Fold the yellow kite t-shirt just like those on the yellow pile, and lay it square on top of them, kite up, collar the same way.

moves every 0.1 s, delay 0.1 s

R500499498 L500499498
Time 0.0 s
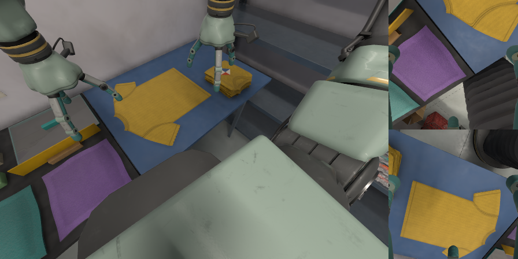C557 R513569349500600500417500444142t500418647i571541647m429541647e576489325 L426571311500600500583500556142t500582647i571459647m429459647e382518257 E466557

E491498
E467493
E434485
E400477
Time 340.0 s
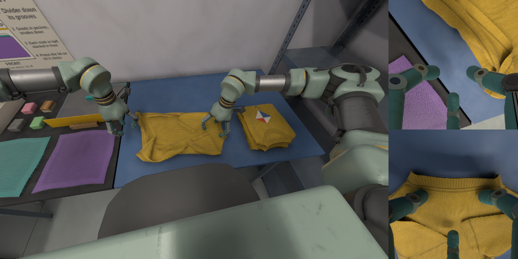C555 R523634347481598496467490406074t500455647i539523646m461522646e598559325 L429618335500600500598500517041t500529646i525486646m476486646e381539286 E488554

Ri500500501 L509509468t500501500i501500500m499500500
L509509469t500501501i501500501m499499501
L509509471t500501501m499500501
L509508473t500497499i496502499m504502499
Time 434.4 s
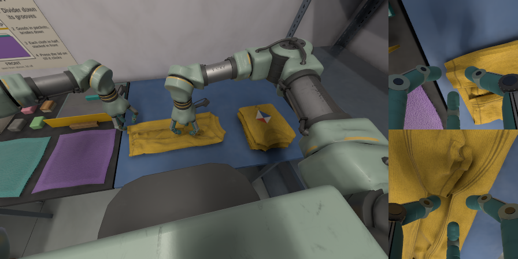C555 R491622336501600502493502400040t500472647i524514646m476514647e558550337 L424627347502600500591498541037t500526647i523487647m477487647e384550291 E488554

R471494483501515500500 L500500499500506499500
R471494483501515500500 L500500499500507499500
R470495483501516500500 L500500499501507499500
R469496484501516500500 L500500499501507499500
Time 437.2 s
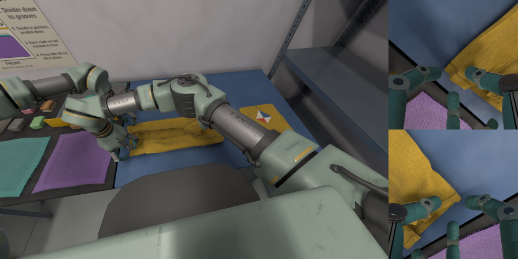C555 R433629315507600506414509450037t500474647i523513646m477513647e498562319 L423629348509600498600491500037t500526647i523487647m477487647e384552290 E488554

R502500499 L502500499
R503502499 L502501499
R504504499 L503503499
R504505499 L503504499
R504505499 L503505499
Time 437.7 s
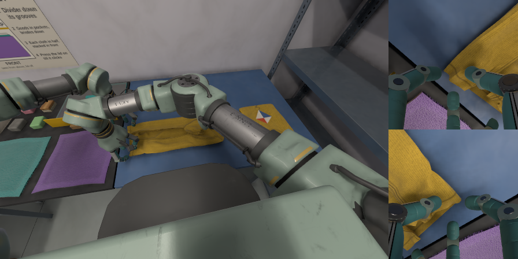C555 R433630315507600506414509450037t500474647i523513646m477513647e499563319 L423630348509600498600491500037t500526647i523487647m477487647e384552290 E488554

R504505499500500501500 L503505499501500500500
R504505499 L502505500
R504504499 L502503500
L502502499
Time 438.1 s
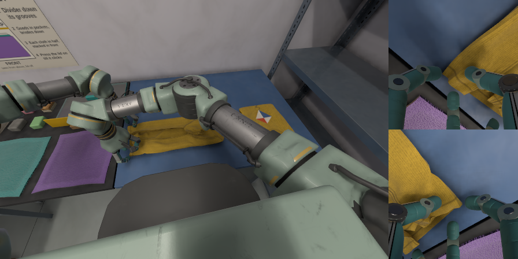C555 R434632315506600506414508450037t500474647i523513646m477513647e500564319 L424632348509600498600491500036t500526647i523487647m477487647e384553290 E488554

L502500499
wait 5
R502498499
hold
hold
hold
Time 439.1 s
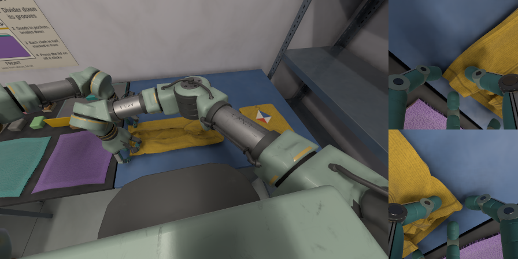C555 R435633314506600506414508450037t500474647i523513646m477513647e500565320 L424633348509600499600491500036t500526647i523487647m477487647e385554290 E488554

hold
R501500500 L501499499
R501501500 L501500499
R501502499 L501501499
R501502499 L501502499
R501502499 L501502499
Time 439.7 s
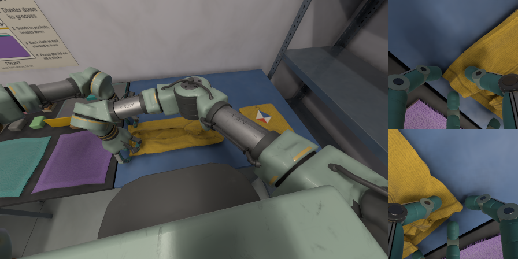C555 R435633315506600506414508450037t500474647i523513646m477513647e500565320 L424633348509600499600491500036t500526647i523487647m477487647e385554290 E488554

R501502499 L501502499
R502502499 L501502499
R502503499500500499500 L501502499
L501502499
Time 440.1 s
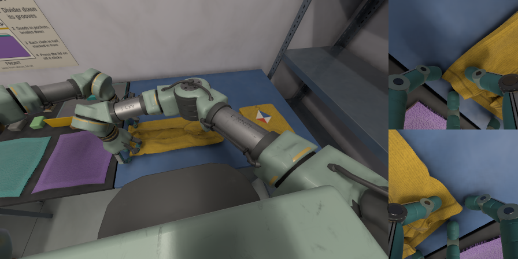C555 R435635315506600506414508450037t500474647i523513646m477513647e500566319 L424634348509600499600491500036t500526647i523487647m477487647e385555290 E488554

R501502499 L501503499
R501499499500500500500 L501499499i501500500
Ri501501501 Lt500501499
Rm501501500
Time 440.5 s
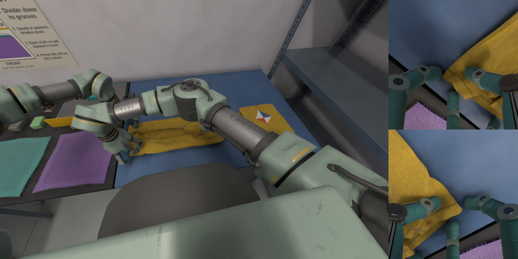C555 R435635315507600506414509450037t500474647i522513646m476513647e500566319 L424635348509600499600491500036t500526647i522487647m477487647e385555291 E488554

Rt500499500
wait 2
Rt500501500i499500501m501499500 Li500501500m502501500
R502499500t500505500i496498500m504497500 Lt500497501i496503500m505503500
R503499501i496498500 L503498499
R504499502t500505500i495498500m504497500 L504498499t500496501i496502500m505503500
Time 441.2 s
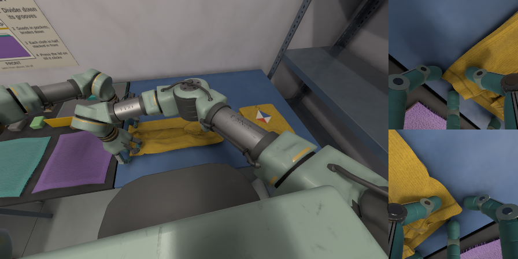C555 R435635314507600505414509450034t500475647i521512647m478513647e500566319 L424635348509600499600491500034t500526646i522488647m479488647e385555290 E488554

R504499501t500505500i496498500m504497500 L504498499t500495500i496502500m505503500
R504499501t500505500i496498500m504498500 L504499499t500494500i496502500m505503500
R504500501t500505500i496497500m505498500 L504500499t500494500i496502500m505503500
R504500501t500505500i496497500m505498500 L505501499t500494500i496503500m505503500
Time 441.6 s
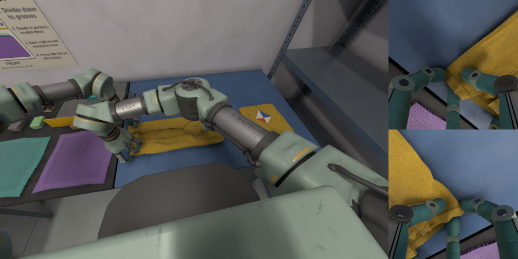C555 R436635315507600505414509450022t500481647i516510647m483509647e501566320 L425634348509600499600491500022t500520647i517490647m485491647e385555291 E488554

R504501501t500505500i496497500m505497500 L505502499t500494500i496503500m505503500
R504501501t500505500i495497500m505497500 L504503499t500494500i495503500m506503500
R504501501t500505500i495497500m505497500 L504503499t500494500i495502500m506503499
R504501501t500505500i495497500m505497500 L503502499t500494500i495503500m506503499
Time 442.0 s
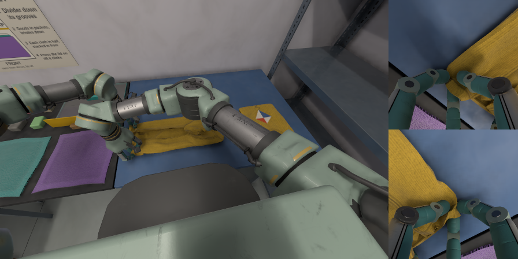C555 R436635316507600506414509450011t500487647i511506647m488507647e501566321 L426635348509600499600491500009t500513647i512493647m490494647e385555291 E488554

Rt500505500i495497500m505496500 L503502499t500500499i495503499m506504499
R504502501t500501500i494497499m506496499 L503503499t500501499i494503499
R504502501i493496498 L504503499i494503499m502502498
R505502501i492496498m503498498 L504502499i493503499
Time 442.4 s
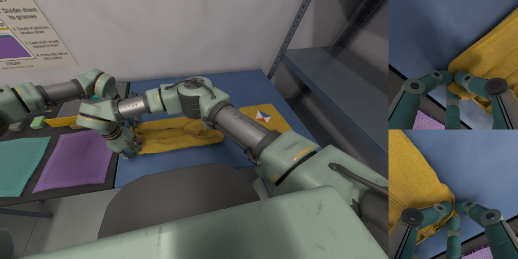C555 R436630321507600506413509451005t500489648i508505648m491506649e501561324 L426630353509600499600491499004t500512647i509495648m493495648e384551297 E488554

Rt500510496i488493493m512492493 Lt500498499i494502497m506504497
Rt500520489i477487482m524485482 Lt500488494i483509488m520511488
R503501500t500528482i468481470m534480470 Lt500479488i473515477m531517476
Rt500528481i467480469m534479469 Lt500475484i468517471m535519469
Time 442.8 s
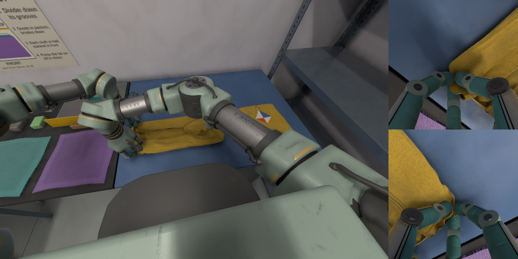C555 R438635317507600506414509450003t500490647i506505648m492505648e503566322 L427635348509600499600491500002t500511646i507497647m492496648e386555292 E488554

hold
R501501499 L501502499i470517472
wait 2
R504498500500500501500 L504499500499499502500
R506494500499500503500 L506495500498499503500
R508490501499500504500 L508491501498500504500
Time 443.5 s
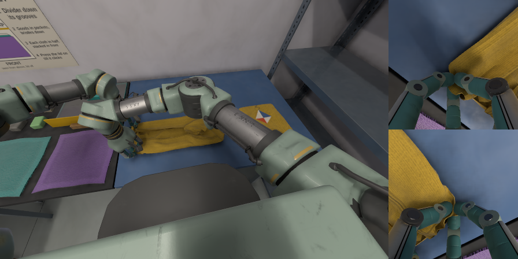C555 R438635317507600506414509450002t500491647i506505648m493505648e503566322 L427635348508600499600492500000t500510646i506497647m493496648e386555292 E488554

R509487501499500505500 L509487501498500504500
R510485501500500505500 L510484501499500504500
R511484500500500505500 L511483501498500504500
R511483501499500505500 L511483502498500504500
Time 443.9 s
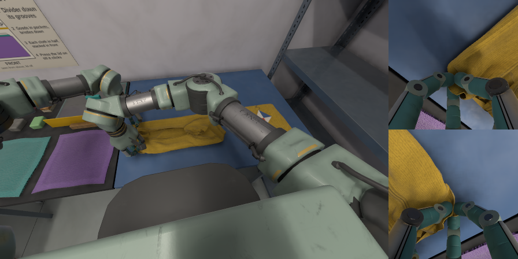C555 R440632317503600505413505450002t500491647i506505648m493505648e508565324 L429632348505600496600495500000t500510646i505497646m493496648e389552294 E488554

R512482501499500504500 L512482502498500504500
R513482502499500504500 L514481503499500504500
R514481502499500504500 L515481502499500505500
R515480502499500504500 L516481503499500505500
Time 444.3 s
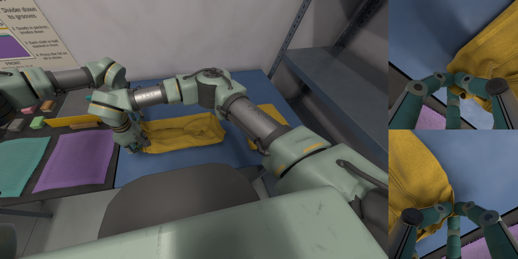C555 R443627318497600504413500450002t500491647i506505648m493505648e514563328 L433627349500600494600500501000t500510646i505497646m493496648e393548297 E488554

R516480502499500504500 L516481502498500504500
R517480502 L517480503
R517481502 L517480503
R518480502500500499500 L518480503500500500500
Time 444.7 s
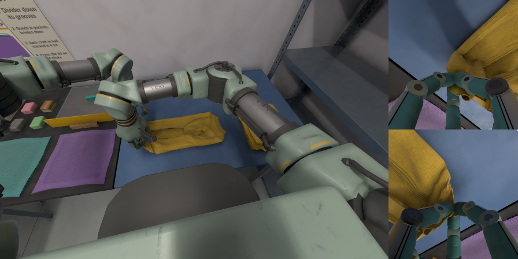C555 R447621318493600503413496450002t500491647i506505648m493505648e520561331 L437622350496600493600504500000t500510646i505497646m493496648e398544301 E488554

R518480502 L519480503
R519480502 L520479503501500499500
R519480502 L520480503
R520480503500500499500 L521479503
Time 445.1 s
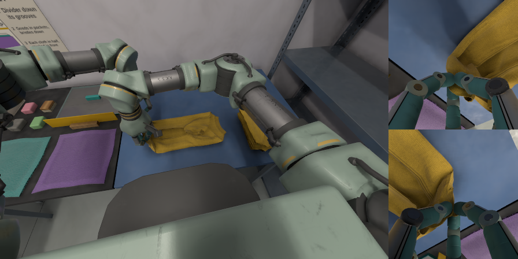C555 R453615320493600503413496450002t500491647i506505648m493505648e525557333 L443615352496600493600504500000t500510646i505497646m493496648e402540302 E488554

R520480503 L521480503
R520480503 L521480503500500499500
R520480503500500499500 L521480503
R520480503 L521480503
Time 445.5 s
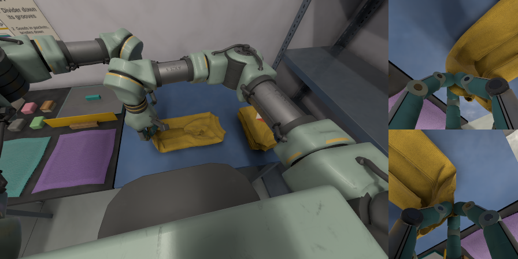C555 R458609321494600503413496450002t500491647i506505648m493505648e530552335 L449610353497600493600503500000t500510646i505497646m493496648e406537304 E488554

R520480503501500499500 L521480504
R521481503 L521481503501500499500
R521481503 L522481503
R521482503500500499500 L522482503
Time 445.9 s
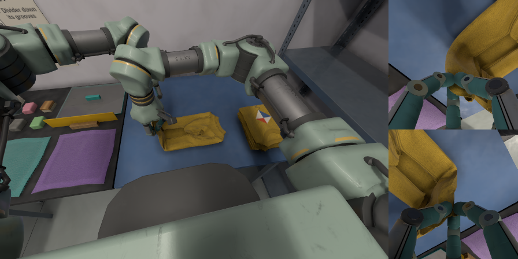C555 R465603322495600504413497450002t500491647i506505648m493505648e536548336 L456603355497600493600503500000t500510646i505497646m493496648e411534306 E488554

R520483503500500498500 L522482503500500498500
R521484503501500497500 L522484503500500498500
R520485503 L521485503
R520487503501500498500 L521487503501500498500
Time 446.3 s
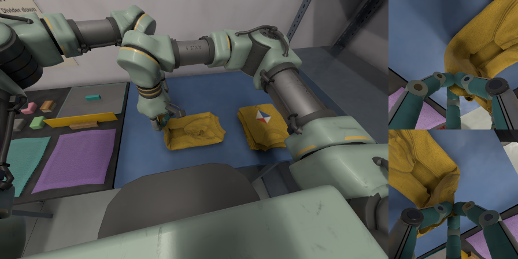C555 R471597323496600504413499450002t500491647i506505648m493505648e541543337 L463598356499600494600501500000t500510646i505497646m493496648e416531307 E488554

R520489503 L521489503
R520491502500500498500 L521491503
R520493503 L520493503
R519495503 L519495503
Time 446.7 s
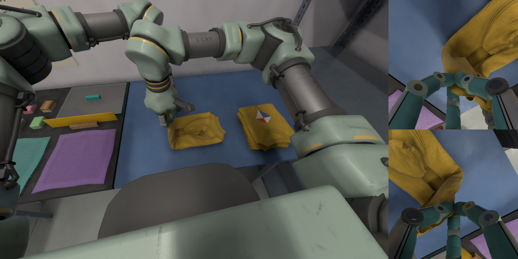C555 R478594325498600505413501450002t500491647i506505648m493505648e547540337 L469594357501600494600499500000t500510646i505497646m493496648e421530309 E488554

R518497503500501500500 L518497503
R517499502 L517499503
R516499502 L516500502
R514500502 L515500502
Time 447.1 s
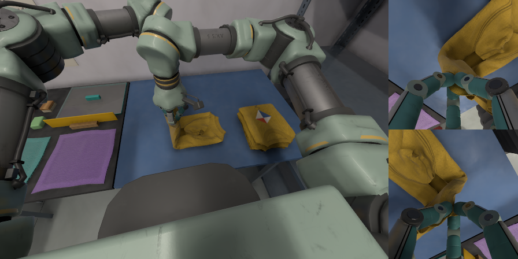C555 R484593326499600505413501451002t500491647i506505648m493505648e552539337 L475593359501600495600499500000t500510646i505497646m493496648e427529310 E488554

R513500502 L513500501
L509499500
L505499499500501500500
hold
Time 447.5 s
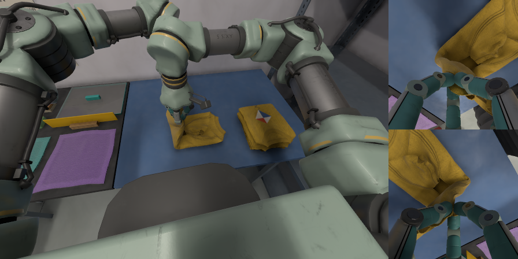C555 R488593327499600505413501451002t500491647i506505648m493505648e557540337 L479594360501600494600499500000t500510646i505497646m493496648e431530311 E488554

R500499499 L500499499
hold
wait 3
R499499498 L499499498
hold
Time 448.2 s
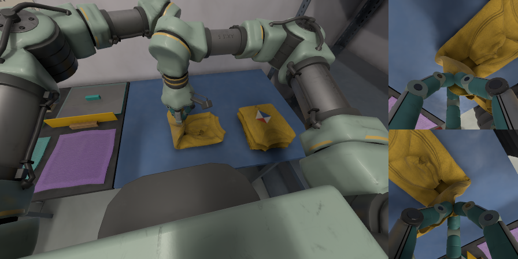C555 R488594327499600505413501451002t500491647i506505648m493505648e557540337 L480594360501600494600499500000t500510646i505497646m493496648e432530311 E488554

hold
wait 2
R499498499 L499499498
R498498499 L497498498 B500500498
R496498498500499500500 L495498498500499500500 B500500496
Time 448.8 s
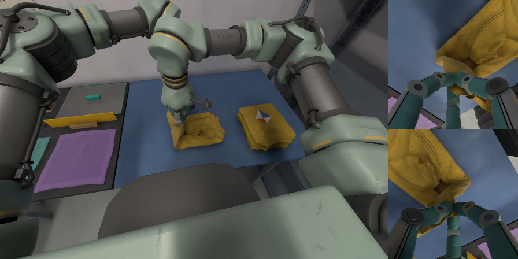C555 R488594327499600505413501451002t500491647i506505648m493505648e557540337 L480594360501600494600499500000t500510646i505497646m493496648e431530311 E488554

R495499498 L494498497 B500500494
R494499498500498500500 L492499497500498500500 B500500493
R492499498500498500500 L490499497500497500500 B500500491
R491499497500497500500 L487499496 B500500489
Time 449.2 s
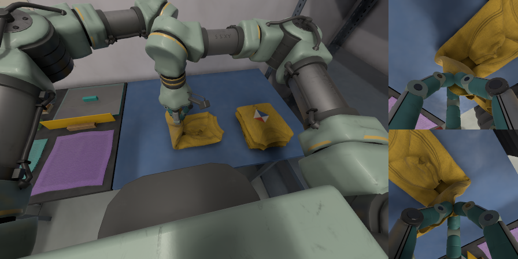C556 R487594327499600505412501452002t500491647i506505648m493505648e556541335 L480595360501600494600499498000t500510646i505497646m493496648e430531312 E488554

R489499497501497500500 L485499496500497500500 B500500488
R488499496501496500500 L483499495500496500500 B500500486
R486499496500496500500 L481499495500496500500 B500500484
R485499496500496500500 L480498494500496500500 B500500483
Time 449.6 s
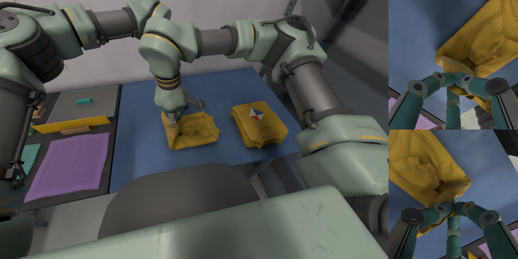C556 R484594326499600505414502450002t500491647i506505648m493505648e553540335 L475595359501600494600499501000t500510646i505497646m493496648e426530311 E488554

R484499495500495500500 L478498494500495500500 B500500482
R483498495500495500500 L477499493500495500500 B500500480
R481498494500495500500 L476499492500495500500 B500500479
R481498494500495500500 L475499491500494500500 B500500479
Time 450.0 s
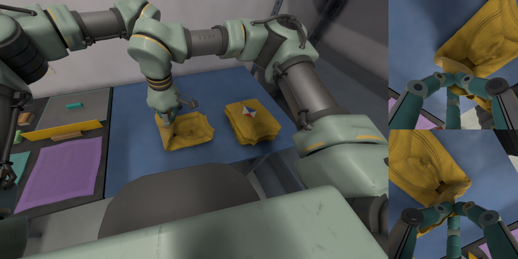C556 R479594325499600505416502445002t500491647i506505648m493505648e548540335 L469595358501600494600499506000t500510646i505497646m493496648e419530310 E488554

R480499493500494501500 L474499491500494500500 B500500478
R480499493500494501500 L473499490500494500500 B500500477
R479499492500494501500 L472499490500494500500 B500500476
R479499492500494500500 L472498489500494500500 B500500475
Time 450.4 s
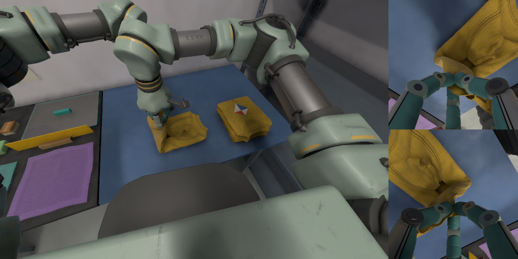C555 R472593324498600504421501438002t500491647i506505648m493505648e541538336 L459594355502600495599499515000t500510646i505497646m493496648e411529306 E488554

R479499491500493500500 L472498488500494500500 B500500475
R479499491500493500500 L472498487500493500500 B500500475
R479499491500493500500 L472499487500493500500 B500500476
R479499491501494500500 L473499487500493500500e476505487 B500500476
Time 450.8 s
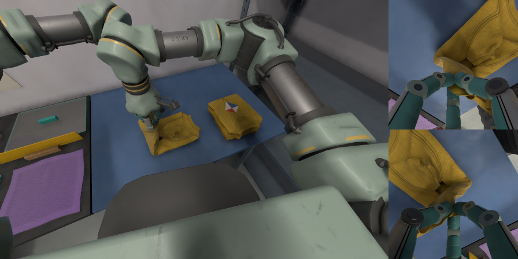C554 R462590323498600504426501433002t500491647i506505648m493505648e531535337 L447590354503600495598499522000t500510646i505497646m493496648e400525303 E488554

R480498490501494500500 L473499486500494500500e477505487 B500500476
R481498490500494500500 L474498486500494500500e478506487 B500500476
R482499490500494501500 L475498486500494501500e480502486 B500500476
R482499490500494501500 L476499486500494501500 B500500477
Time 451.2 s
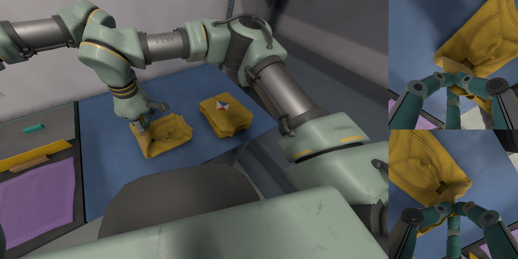C554 R456590321498600504431502428002t500491647i506505648m493505648e525534335 L438590350503600495596498529000t500510646i505497646m493496648e392526298 E488554

R483499490500494501500 L477499486500494500500 B500500478
R484498490500494500500 L478499486500494500500 B500500480
R485498490500495500500 L480498486500495500500 B500500481
R486499490500495500500 L481498487500495500500 B500500482
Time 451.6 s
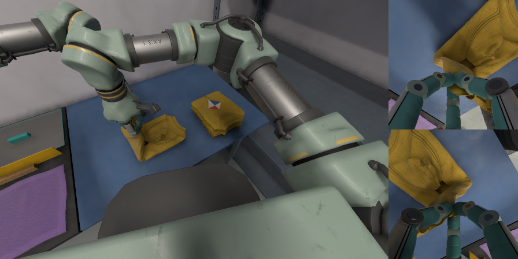C555 R456592314497600504435501424002t500491647i506505648m493505648e526536328 L437593342503600495594499534000t500510646i505497646m493496648e391529289 E488554

R487499490500496500500 L483498488500496500500 B500500482
R489499491500496500500 L484499488500496500500 B500500484
R490499492500496500500 L486499489500496500500 B500500486
R491499493500496500500 L487499490 B500500488
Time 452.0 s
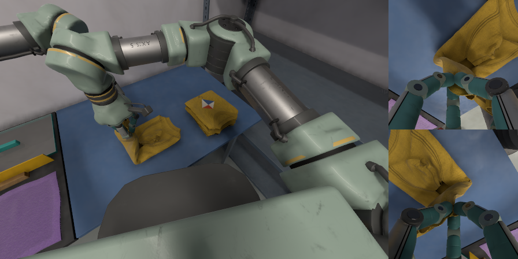C555 R451594316497600504439501420002t500491647i506505648m493505648e521538331 L431595342504600496592498540000t500510646i505497646m493496648e386531289 E488554

R492499493 L490498491500497500500 B500500489
R493498494500497501500 L491498492500497501500 B500500491
R495498495 L493498493 B500500492
R497498496 L495499495 B500500494
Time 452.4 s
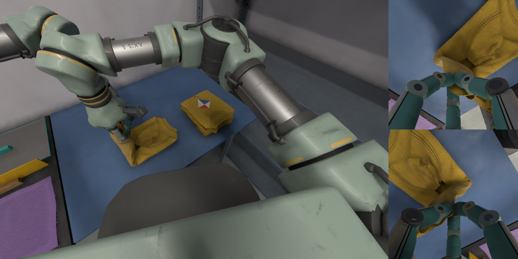C555 R448594314497600504443501418002t500491647i506505648m493505648e518538330 L427595340504600496590499543000t500510646i505497646m493496648e383531285 E488554

R498499497500499500500 L497499496500499500500 B500500496
R499499497
L500498498
hold
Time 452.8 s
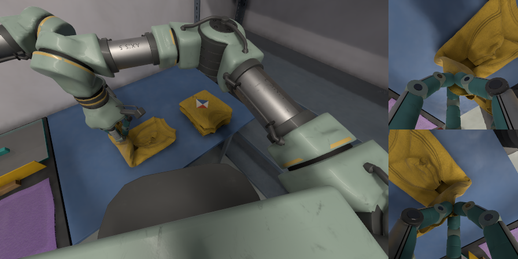C555 R440593307497600504443501417002t500491647i506505648m493505648e509537323 L418594332503600496590499544000t500510646i505497646m493496648e374530278 E488554

hold
hold
R505500501 L504500501
R507501504 L507501503
R510502506 L510502506
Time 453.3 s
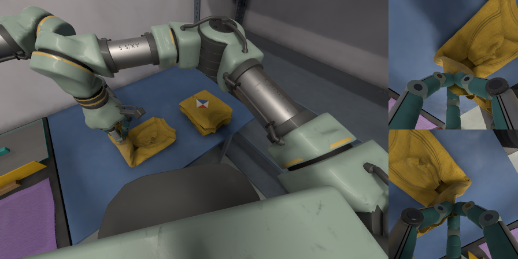C555 R440593307497600504443501418002t500491647i506505648m493505648e509537323 L418594332504600496590499544000t500510646i505497646m493496648e374530278 E488554

R512503508 L512502508
R514504509500499501500 L513503509500500501500
R515504510 L515504509
R516505510 L515505509
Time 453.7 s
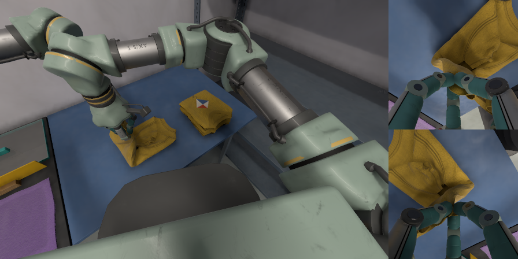C555 R443594309497600504444501417002t500491647i506505648m493505648e513538325 L421595334503600496590499544000t500510646i505497646m493496648e377531281 E488554

R517506510 L516506510
R517507510499500501500 L516506510500500501500
R517509511 L517508511499500501500
R517510511 L517509511
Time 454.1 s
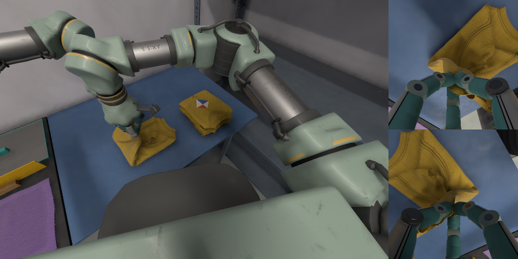C555 R448597313496600503444500417002t500491647i506505648m493505648e518539327 L425597338503600496590500544000t500510646i505497646m493496648e381532285 E488554

R517511512499500501500 L517511511499500501500
R517513511 L517513511
R517514511499500501500 L517514511500500501500
R516516511 L516516510499500501500
